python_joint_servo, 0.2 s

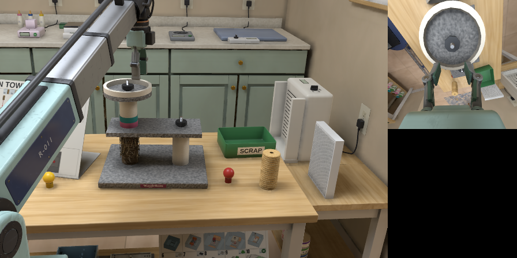R joints 18 108 177 178 0 -108 90, 786 -246 1057, 0 -1 -100, 95 -31 0, 53. Torso joints 543. Base. Camera -460 -279 1405, 91 -10 -39, -10 -99 3
arm.servo_j([0.321, 1.885, 0.177, 0.178, -0.008, -1.883, 1.563])
arm.gripper.move(0.053)
torso.move(0.543)
base.move(0.000, 0.000, 0.000)

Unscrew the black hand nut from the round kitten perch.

arm.servo_j([0.275, 1.886, 0.178, 0.179, 0.002, -1.884, 1.744])
